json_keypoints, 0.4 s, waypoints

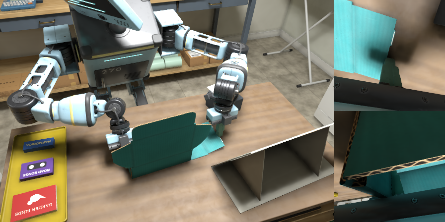R 615 -100 27, 58 0 -81, 0 100 0, 10. L 592 281 26, 11 -1 -99, -2 100 -1, 0. Base. Camera 1186 -169 815, -68 26 -68, 35 94 1
{"right": {"points": [544.9, -100.5, 124.9, 614.7, -115.3, 27.3, 614.6, -85.7, 27.2]}, "left": {"points": [578.9, 282.5, 144.9, 591.7, 291.0, 25.5, 592.0, 271.0, 25.8]}, "base": [0.0, 0.0, 0.000]}

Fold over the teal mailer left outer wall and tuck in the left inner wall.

{"right": {"points": [545.5, -100.4, 114.4, 616.0, -115.0, 17.2, 615.9, -85.9, 17.2]}, "left": {"points": [580.1, 287.6, 168.9, 593.2, 274.8, 49.9, 593.0, 255.1, 53.7]}, "base": [0.0, -0.1, 0.000]}
